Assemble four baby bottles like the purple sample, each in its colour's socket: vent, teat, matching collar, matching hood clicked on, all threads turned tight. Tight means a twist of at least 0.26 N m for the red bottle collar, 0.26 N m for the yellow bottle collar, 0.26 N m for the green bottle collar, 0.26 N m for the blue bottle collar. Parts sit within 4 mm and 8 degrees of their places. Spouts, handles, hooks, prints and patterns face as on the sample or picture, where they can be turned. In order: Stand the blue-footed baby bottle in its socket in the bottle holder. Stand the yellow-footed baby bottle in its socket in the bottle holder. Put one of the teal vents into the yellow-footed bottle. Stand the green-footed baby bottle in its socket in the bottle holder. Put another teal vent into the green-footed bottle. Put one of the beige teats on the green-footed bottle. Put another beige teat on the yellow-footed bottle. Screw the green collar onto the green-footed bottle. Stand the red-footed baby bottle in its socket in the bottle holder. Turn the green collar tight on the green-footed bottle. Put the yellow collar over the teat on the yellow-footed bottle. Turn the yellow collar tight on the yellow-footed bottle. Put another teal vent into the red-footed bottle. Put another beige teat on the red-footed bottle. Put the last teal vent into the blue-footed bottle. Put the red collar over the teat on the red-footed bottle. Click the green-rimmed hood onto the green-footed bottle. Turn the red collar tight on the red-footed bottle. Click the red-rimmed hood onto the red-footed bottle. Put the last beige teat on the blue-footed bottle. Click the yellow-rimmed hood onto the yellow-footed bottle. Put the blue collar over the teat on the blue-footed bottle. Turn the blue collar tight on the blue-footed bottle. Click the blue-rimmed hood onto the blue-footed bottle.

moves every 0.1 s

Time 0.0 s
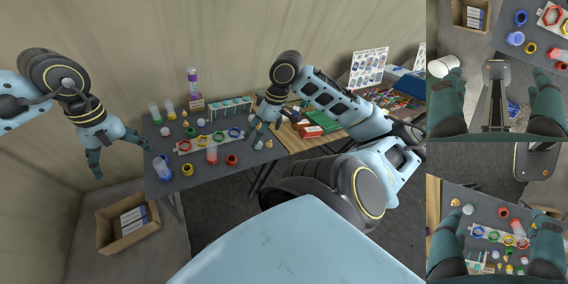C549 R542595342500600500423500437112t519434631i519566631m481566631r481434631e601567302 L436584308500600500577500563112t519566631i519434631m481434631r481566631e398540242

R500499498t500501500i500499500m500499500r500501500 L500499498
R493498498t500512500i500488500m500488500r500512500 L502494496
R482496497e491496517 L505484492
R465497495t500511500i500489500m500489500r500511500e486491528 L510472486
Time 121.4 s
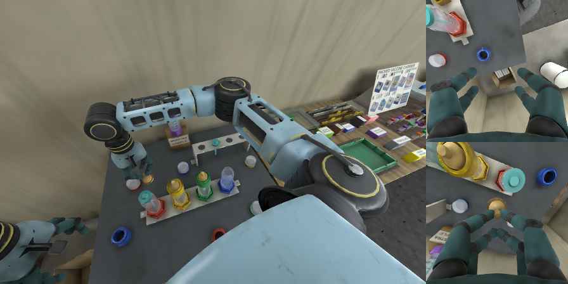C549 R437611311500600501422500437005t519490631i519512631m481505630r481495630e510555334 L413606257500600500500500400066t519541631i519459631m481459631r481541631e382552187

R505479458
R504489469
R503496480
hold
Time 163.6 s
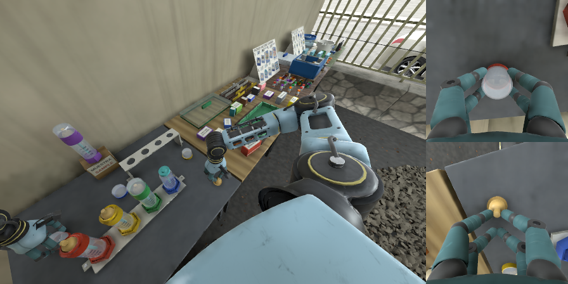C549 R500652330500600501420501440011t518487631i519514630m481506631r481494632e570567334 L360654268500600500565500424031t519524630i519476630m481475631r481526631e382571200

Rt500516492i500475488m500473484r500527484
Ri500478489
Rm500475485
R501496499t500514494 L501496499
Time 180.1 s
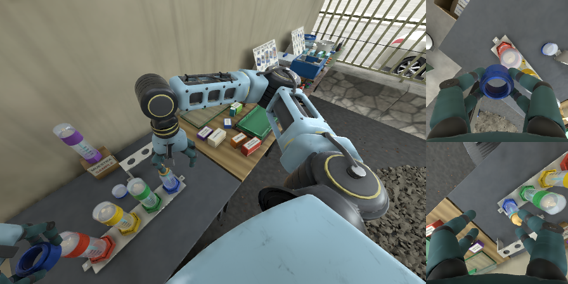C549 R472596313499600500403499478067t518458631i519542631m481542631r481458631e540552341 L409596256499600500485500599035t519525630i519474631m481474631r481526631e382556184

R566495536 L539472556500456500500e495475575
R566497536 L540478557500456500500
R565497535 L540482558501456500500
R560500532 L541488558501456500500
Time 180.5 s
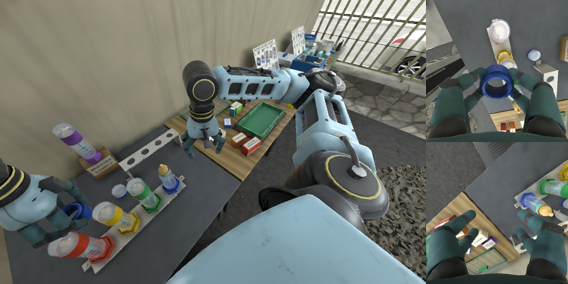C549 R492594324499600499403499478067t518458631i519542631m481542631r481458631e564553337 L421589275500600499441500581035t519525630i519474631m481474631r481526631e381548208

R553502528 L541492559501456500500
R540504521 L541498559501456500500
R527506514 L540502559501455500500
R514505507 L540508559502455500500
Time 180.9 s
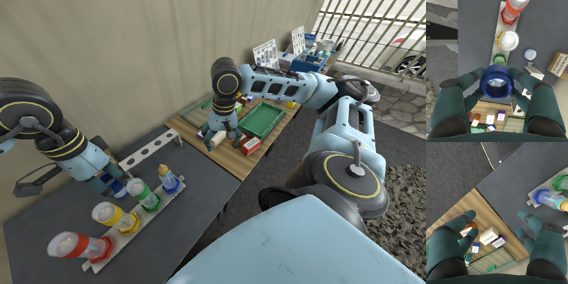C549 R505596331499600499403499477067t518458631i519542631m481542631r481458631e579554329 L433588293500600498410500544035t519525630i519474631m481474631r481526631e389544230

L539513558502456500500
L538521556502456500500
L536527553502457500500
L530533545502461500500
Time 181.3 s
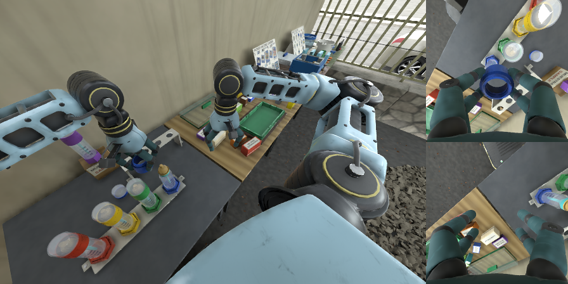C549 R506596332500600499403500477067t518458631i519542631m481542631r481458631e581554328 L446595311500600498400500497035t519525630i519474631m481474631r481526631e402545247

L524536535502467500500
R500499498 L515533522502476500500
L508526512502484500500
L502516504
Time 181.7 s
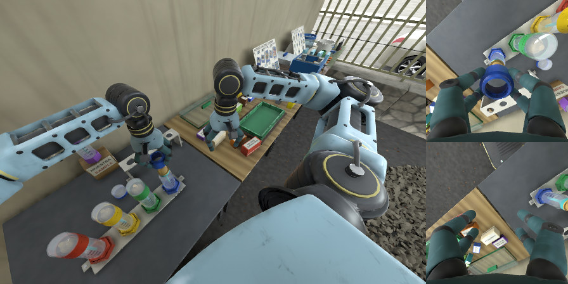C549 R505596331500600499403500477067t518458631i519542631m481542631r481458631e581554328 L451604319500600499404499471035t519525630i519474631m481474631r481526631e410549254

hold
hold
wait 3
R500499499
L499499498
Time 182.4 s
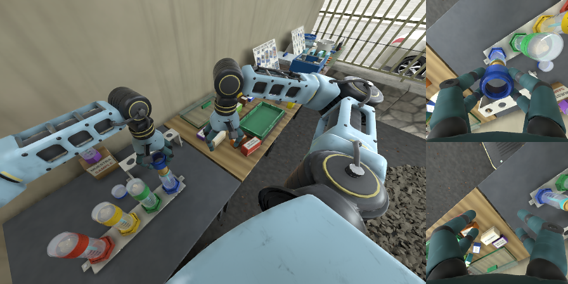C549 R506596332500600499403500477067t518458631i519542631m481542631r481458631e581554328 L451606320500600500405500470035t519525630i519474631m481474631r481526631e410550254

L499499497
hold
hold
Li501526490m501526490r501475491
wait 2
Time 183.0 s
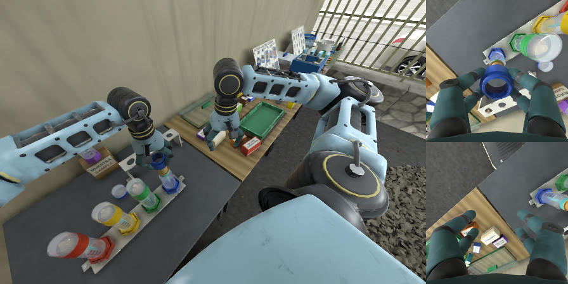C549 R506596332500600499403500477067t518458631i519542631m481542631r481458631e581554328 L450606319500600500405500470035t519525630i519474631m481474631r481526631e410550254

L499513499i501526490m501526490r501474491
L498526499i501526490m501526490r501474491
L498536499i501526490m501526490r501474491
L499538499i501526490m501526490r501474491
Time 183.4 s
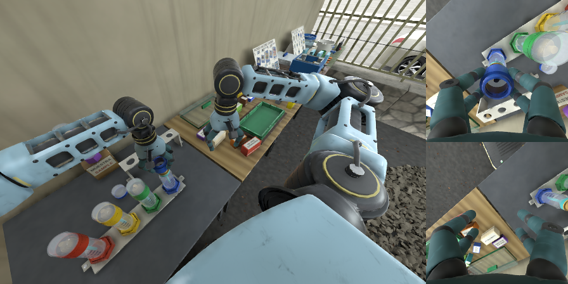C549 R506596332500600499403500477067t518458631i519542631m481542631r481458631e581554328 L450612319500600500405500470035t519525630i519474631m481474631r481526631e410553254

L500532498i501526490m501526490r501474491
L500525498i501526490m501526490r501474491
L500517498i501526490m501526490r501474491
L500511498i501526490m501526490r501474491
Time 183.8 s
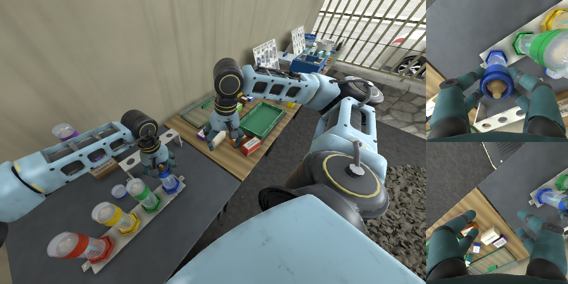C549 R506596332500600499403500477067t518458631i519542631m481542631r481458631e581554328 L450621319500600500405500470035t519525630i519474631m481474631r481526631e410557254

L500506499i501526490m501526490r501474491
Li501526490m501526490r501474491
Li501526491m501526491r501474491
Li502526491m502526491r502474491
Li502526491m502526491r502474491
Li502526491m502526491r502474491
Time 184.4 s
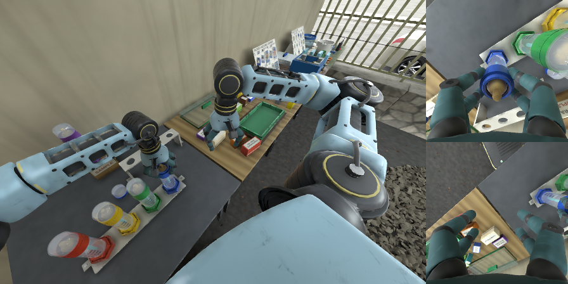C549 R506596332500600499403500477067t518458631i519542631m481542631r481458631e581554328 L450622320500600500405500470034t519525630i519474631m481474631r481526631e410558255

L500502498500506500500i502526491m502526491r502474491
L500502498500516500500i502526491m502526491r502474491
L500502498499533500500i502526491m502526491r502474491
L500502499499551500500i502526491m502526491r502474491
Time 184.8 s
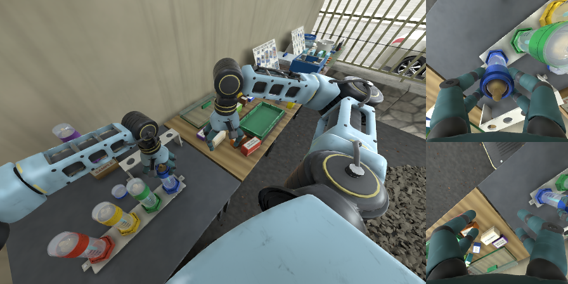C549 R506596332500600499403500477067t518458631i519542631m481542631r481458631e581554328 L450622320500600500401500483034t519525630i519474631m481474631r481526631e410558255

L500503499500565500500i502526491m502526491r502474491
L500503499500572500500i502526491m502526491r502474491
L500503498500575500500i502526491m502526491r502474491
L500503498500576500500i502526491m502526491r502474491
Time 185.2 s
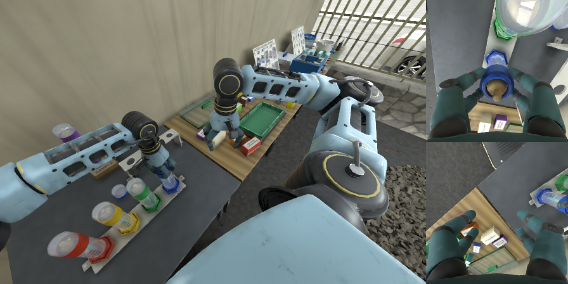C549 R506596332500600500403500477067t518458631i519542631m481542631r481458631e581554328 L450622320500600500415500553034t519525630i519474631m481474631r481526631e410558255

L500503498500576500500i502526491m502526491r502474491
L500503498500577500500i502526491m502526491r502474491
L500503498500577500500i502526491m502526491r502474491
L500503498500577500500i502526491m502526491r502474491
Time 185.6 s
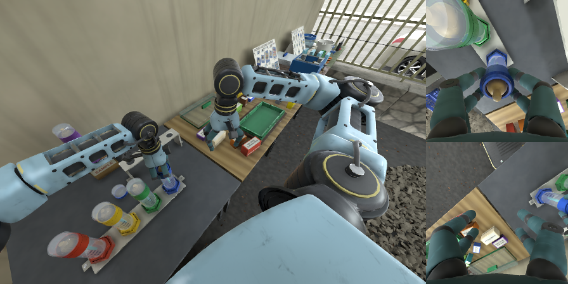C549 R506596332500600499403500477067t518458631i519542631m481542631r481458631e581554328 L450622320500600500482500598034t519525630i519474631m481474631r481526631e410558255

L500503498500576500500i502526491m502526491r502474491
L500503498500576500500i502526490m502526491r502474491
L500503498500576500500i502526490m502526491r502474491
L500503498500577500500i502526491m502526491r502474491
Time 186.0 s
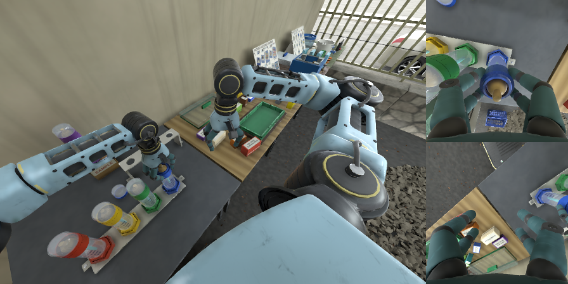C549 R506596332500600499403500477067t518458631i519542631m481542631r481458631e581554328 L450623320500600500560500580034t519525630i519474631m481474631r481526631e410558255

L500503498500577500500i502526491m502526491r502474491
L500503498500577500500i502526490m502526491r502474491
L500503498500576500500i502526490m502526491r502474491
L500503498500576500500i502526490m502526491r502474491
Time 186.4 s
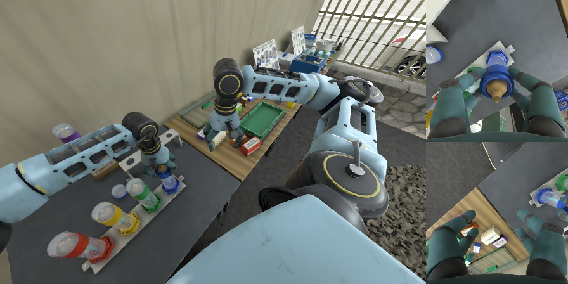C549 R505596332500600499403500477067t518458631i519542631m481542631r481458631e580554328 L450623320500600500600500510034t519525630i519474631m481474631r481526631e410558255

L500503498499577500500i502526490m502526491r502474491
L500503498499577500500t499485496i502526490m502526491r502474491
L499503498499577500500i502526490m502526491r502474491
L499503498500576499500i502526490m502526491r502474491
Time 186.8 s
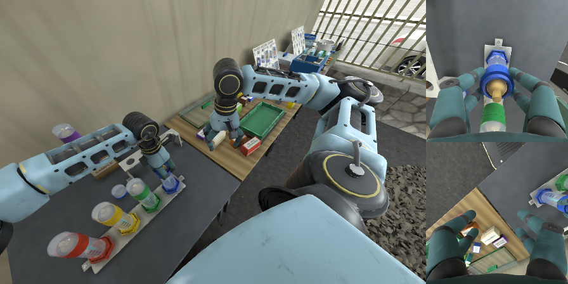C549 R505596332500600499403500477067t518458631i519542631m481542631r481458631e580554328 L450623320500600500574500433035t519525630i519474631m481474631r481526631e410558255

L499503498500576499500i502526491m502526491r502474491
L499503498500576500500i502526491m502526491r502474491
L499503498500571500500i502526491m502526491r502474491
L499503498500562500500i502526491m502526491r502474491
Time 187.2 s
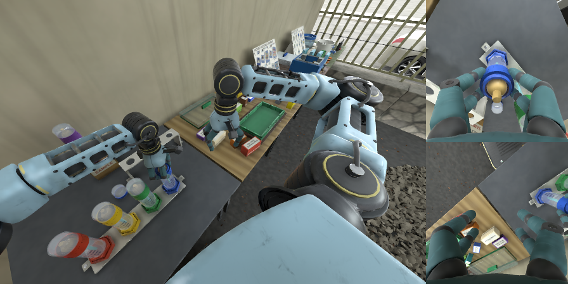C549 R505596332500600499403500477067t518458631i519542631m481542631r481458631e580554328 L450623320500600500502500400035t519525630i519474631m481474631r481526631e410559255

L499503498500545500500i502526491m502526491r502474491
L499503498500527500500i502526491m502526491r502474491
Li502526490m502526491r502474491
Li502526490m502526491r502474491
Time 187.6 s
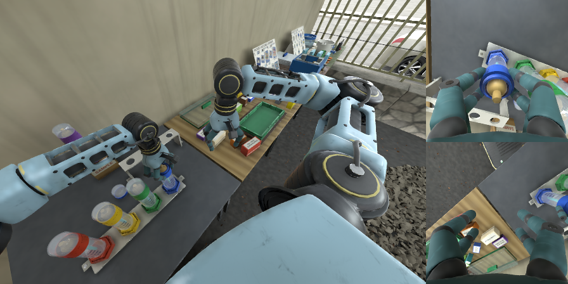C549 R505596332500600499403500477067t518458631i519542631m481542631r481458631e580554328 L450623320500600500463501407035t519525630i519474631m481474631r481526631e410559255

Li502526490m502526491r503474491
Li502526491m503526491r503474491
Lt499488497i502520494m502520494r502480494
L499501498499497500500t500496499i501507498m501507498r501493498
L499500498499493500500t500501500i500499500m500499500r500501500
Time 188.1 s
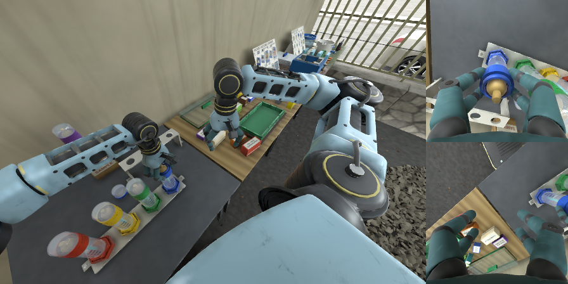C549 R505596332500600499403500477067t518458631i519542631m481542631r481458631e580554328 L450623320500600500464500407036t518526630i519473631m481473631r481527631e410559255

L499499499500484500500t500503500i500497500m500497500r500503500
L500499499500473500500t500505500i500496500m500496500r500505500
L500499498500458500500t500509500i500492500m500492500r500509500
L500499498500444500500t500508500r500507500
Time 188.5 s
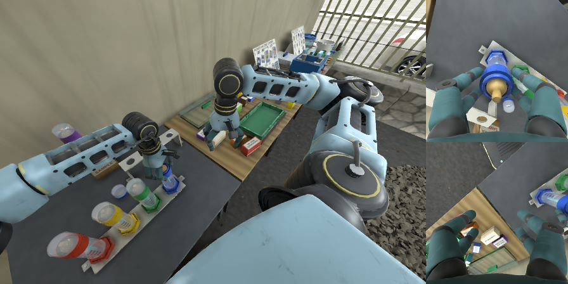C549 R506596332500600499403500477067t518458631i519542631m481542631r481458631e581554328 L450623319500600500494500400049t519533630i519468631m481467631r481533631e410558254

L500499498500435500500t500505500i500495500m500496500r500504500
L500499499500430500500i500498500
L500499499500429500500
L500499499500428500500
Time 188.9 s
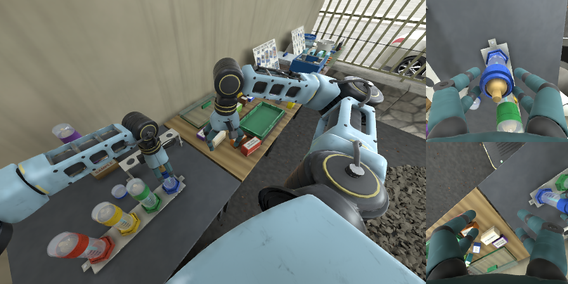C549 R506596332500600499403500477067t518458631i519542631m481542631r481458631e581554328 L450623319500600500556499417055t519536630i519465631m481465631r481535631e410559254

L500500498500428501500
L500500498500428501500
L500500498500428501500
L500499498501428500500
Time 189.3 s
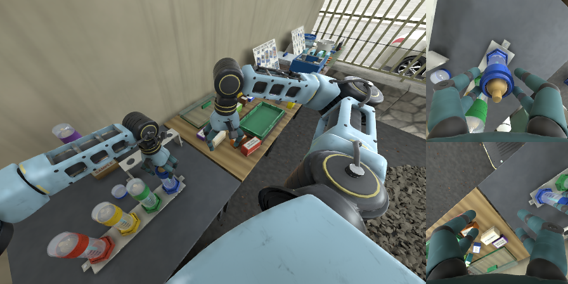C549 R506596332500600499403500477067t518458631i519542631m481542631r481458631e581554328 L450623319500600499600500492055t519536630i519465631m481465631r481535631e410559254

L500499499501428500500
L500499499500428500500
L500500499500428500500e501497500
L500500498500429500500
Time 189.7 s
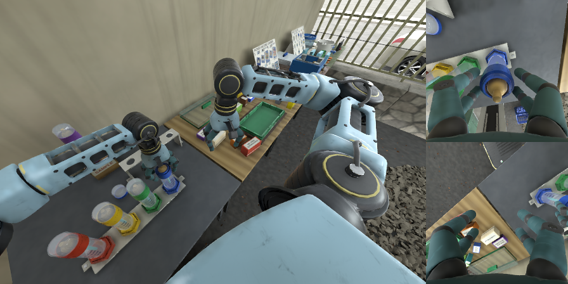C549 R506596332500600499403500477067t518458631i519542631m481542631r481458631e581554328 L450623319500600500576500565055t519536630i519465631m481465631r481535631e410559254

L500500498500429501500
L499500498500428501500
L499499498500428500500
L500499499500428500500
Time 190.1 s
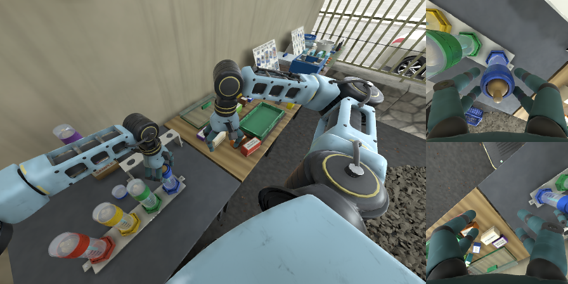C549 R506597332500600499403500477067t518458631i519542631m481542631r481458631e581554328 L450624319500600500508500600055t519536630i519465631m481465631r481535631e410559254

L500499499500428500500
L500500499500428500500
L500500498500428500500
L500499498500428500500
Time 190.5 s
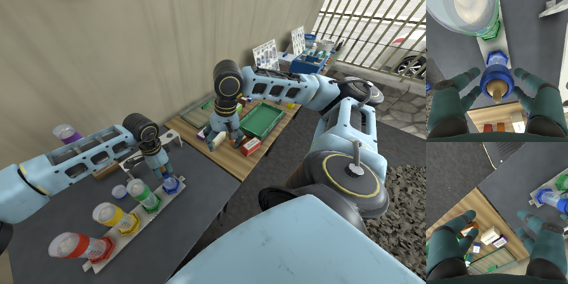C549 R506597332500600499403500477067t518458631i519542631m481542631r481458631e581554328 L450624319500600500443500582055t519536630i519465631m481465631r481535631e410559254

L500499498500428500500
L500499498500429500500
L500500499500429500500
L500500499500429500500
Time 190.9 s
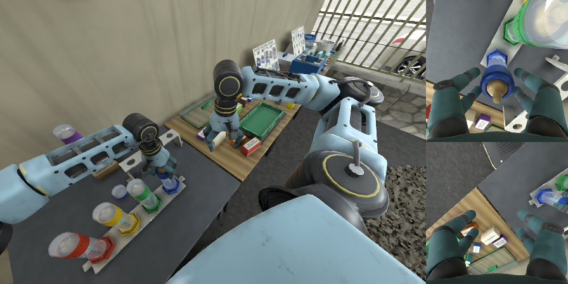C549 R506597332500600499403500477067t518458631i519542631m481542631r481458631e581554328 L450624319500600500400500508055t519536630i519465631m481465631r481535631e410559254

L500499499500428500500
L500499498500431500500e500496500
L500499498500450500500
L500500498500471500500
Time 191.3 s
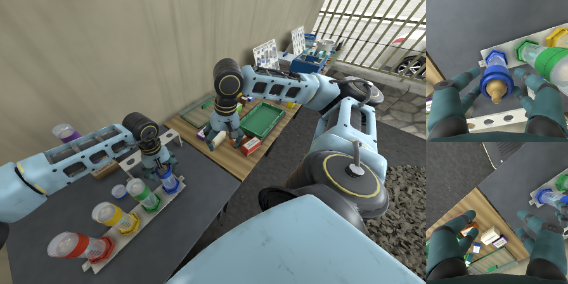C549 R506596332500600499403500477067t518458631i519542631m481542631r481458631e581554328 L450623319500600500418500443055t519536630i519465631m481465631r481535631e410557254

L500499499
hold
hold
hold
L500500499500503500500t500488500i500512500m500512500r500488500
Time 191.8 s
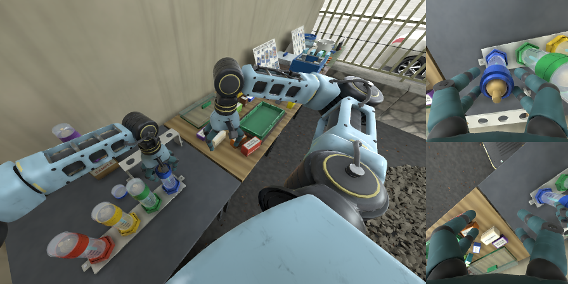C549 R506596332500600499403500477067t518458631i519542631m481542631r481458631e581554328 L450623319500600500421500438055t519536630i519465631m481465631r481535631e410557255

L500501499500508500500
L500502498500521500500t500488500i500512500m500512500r500488500
L500502498500535500500t500498500i500505499m500505499r500495499
L500503498500551500500t500493498i500514496m500515496r500485496
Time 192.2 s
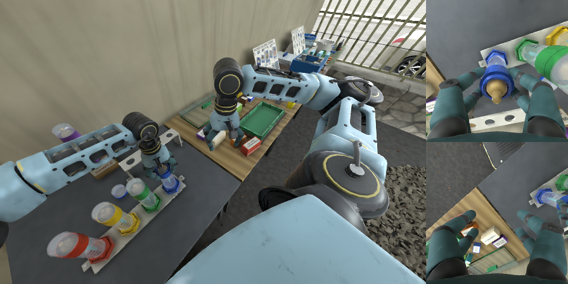C549 R506596332500600499403500477067t518458631i519542631m481542631r481458631e581554328 L450623319500600500414500449038t519526631i519472631m481472631r481528631e410557255

L500503498500563500500t500486495i500524491m500524491r500475491
L499503499500571500500t500485495i500525491m500525491r500474491
L499503499500575500500
L499502499500576500500
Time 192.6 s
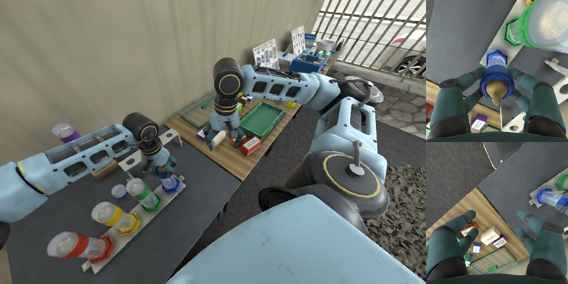C549 R506596332500600499403500477067t518458631i519542631m481542631r481458631e581554328 L450623319500600500401500512035t519525630i519474630m481474630r481527631e410557255

L500502499500576500500
L500502499500576500500
L500502499500576500500
L500502499500577500500
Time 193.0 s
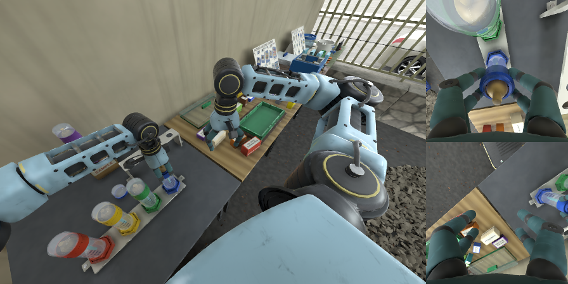C549 R506596332500600499403500477067t518458631i519542631m481542631r481458631e581554328 L450623320500600500451500587035t519525630i519474630m481474630r481527631e410558255

L500502498500577500500
L500502498500577500500
L500502498500576500500
L500502498500576500500
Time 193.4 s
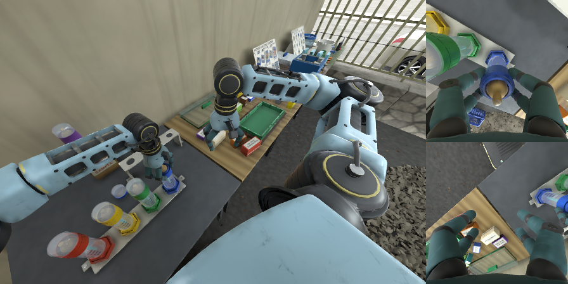C549 R506596332500600499403500477067t518458631i519542631m481542631r481458631e581554328 L450624319500600500531500595035t519525630i519474630m481474630r481527631e410558255

L500502498500576500500
L500503498500577500500
L500503498500577500500
L500503498500577500500
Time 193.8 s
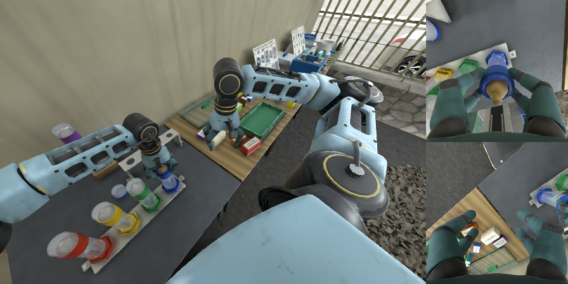C549 R506596332500600499403500477067t518458631i519542631m481542631r481458631e581554328 L450624320500600500591500541035t519525630i519474630m481474630r481527631e410558255

L500503498500576500500
L499503498500576500500
L499503498500576500500
L499503498500577500500
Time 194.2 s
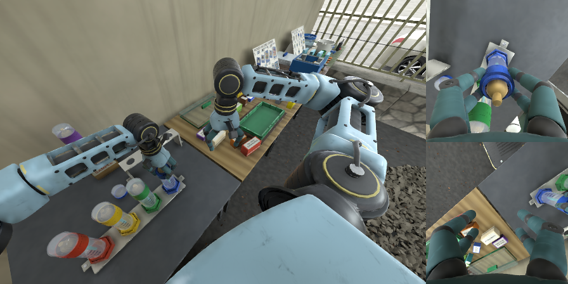C549 R505596332500600499403500477067t518458631i519542631m481542631r481458631e580554328 L450624320500600500592500461035t519525630i519474630m481474630r481527631e410558255

L499503498500577500500
L499503498499576500500
L499503498499576500500
L499503498500576500500
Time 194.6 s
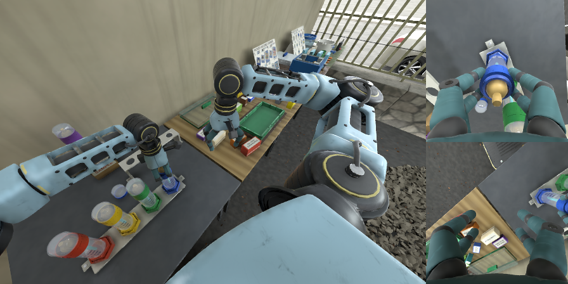C549 R505596332500600499403500477067t518458631i519542631m481542631r481458631e580554328 L450624320500600500533500406035t519525630i519474630m481474630r481527631e410559255

L499503498500573500500
L499502498500556500500
L499502499500536500500
L499502499500518500500
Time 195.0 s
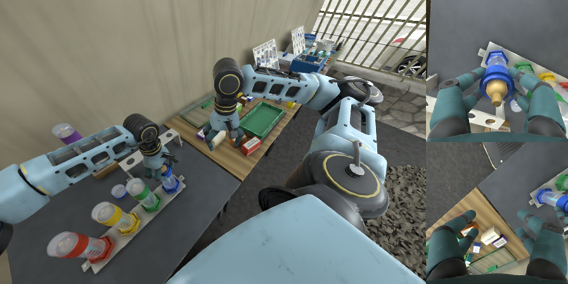C549 R505596332500600499403500477067t518458631i519542631m481542631r481458631e580554328 L450624320500600500468500405035t519525630i519474630m481474630r481527631e410559255

hold
hold
hold
hold
L499501498500497500500t500490498i501518495m501518495r501480494
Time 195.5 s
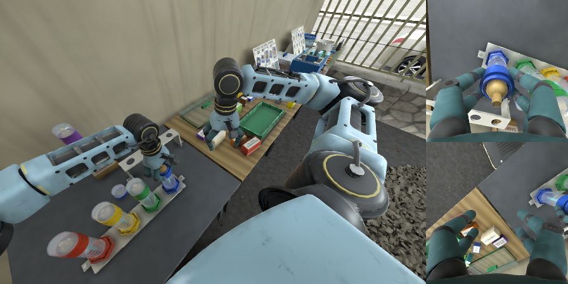C549 R505596332500600499403500477067t518458631i519542631m481542631r481458631e580554328 L450624320500600500462500408035t519525630i519474630m481474630r481527631e410559255

L499500498500493500500t500497500i500506499m500506499r500493499
L499499499500484500500t500501500i500499500m500499500r500501500
L499498499500473500500t500503500i500497500m500497500r500503500
L499498498500459500500t500505500i500496500m500496500r500505500
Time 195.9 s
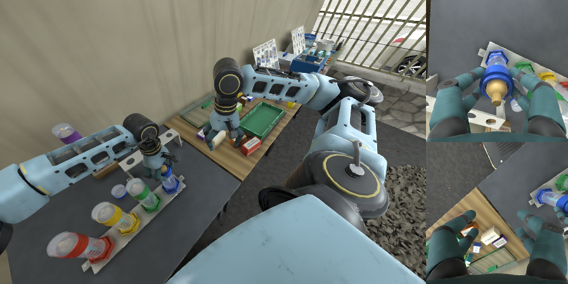C549 R506596332500600499403500477067t518458631i519542631m481542631r481458631e581554328 L450624319500600500475500403039t519527630i519472631m481472631r481529631e410559254

L500498498500448500500t500508500i500493500m500493500r500508500
L500499498500440500500r500506500
L500499498500436500500r500503500
L500500498500435500500
